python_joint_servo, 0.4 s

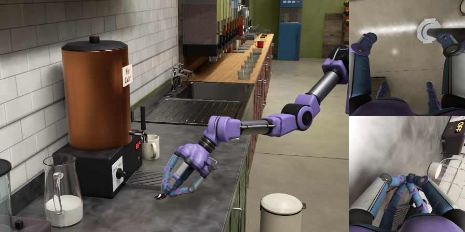R joints 54 -12 44 0 -63 76, 940 -130 971, 72 -3 -70, 46 -73 51, 5, tips 0 -15 178, 10 -1 179, -1 10 179, -15 1 179. L joints 24 144 123 -65 104 -104, 329 363 1341, 0 0 -100, 0 -100 0, 195, tips 0 110 179, 110 0 179, 0 -110 179, -110 0 179. Camera 1518 1080 1603, -43 -86 -27, -89 45 -2
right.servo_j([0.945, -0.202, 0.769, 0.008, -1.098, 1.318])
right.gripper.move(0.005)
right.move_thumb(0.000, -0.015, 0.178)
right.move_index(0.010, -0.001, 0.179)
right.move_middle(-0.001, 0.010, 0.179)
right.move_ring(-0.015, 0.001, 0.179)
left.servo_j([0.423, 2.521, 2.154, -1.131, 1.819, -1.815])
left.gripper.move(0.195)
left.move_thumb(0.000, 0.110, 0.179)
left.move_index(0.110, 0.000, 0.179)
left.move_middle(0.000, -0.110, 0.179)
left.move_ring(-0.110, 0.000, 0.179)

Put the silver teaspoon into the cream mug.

right.servo_j([0.942, -0.200, 0.781, 0.016, -1.118, 1.292])
right.gripper.move(0.000)
right.move_thumb(0.000, -0.012, 0.177)
right.move_index(0.005, 0.000, 0.177)
right.move_middle(0.000, 0.005, 0.176)
right.move_ring(-0.011, 0.000, 0.177)
